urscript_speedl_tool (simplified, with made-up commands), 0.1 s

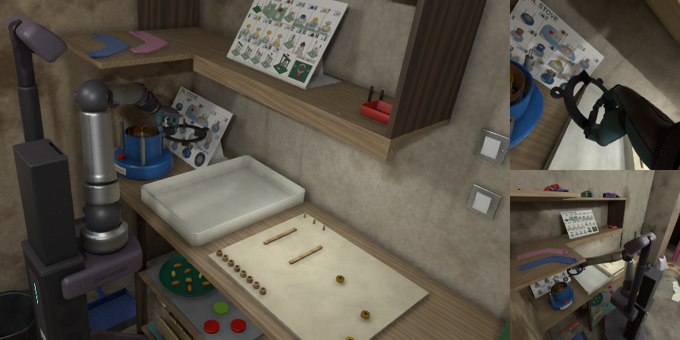R -271 748 1693, 13 99 11, 74 -17 65, 24, tips 16 20 124, 15 72 126, 6 46 62, -10 43 56, -22 42 51. Base. Camera 1008, 4 46 88, 100 -9 0

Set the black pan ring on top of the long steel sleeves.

speedl(in_tool([0.185, -0.058, -0.007, 0.00, 0.00, 0.00]), a=5)
rq_move(231)
set_thumb([0.000, 0.000, 0.000])
set_index([0.000, 0.000, 0.000])
set_middle([0.000, 0.000, 0.000])
set_ring([0.000, 0.000, 0.000])
set_little([0.000, 0.000, 0.000])
set_base([0.000, 0.000, 0.00])
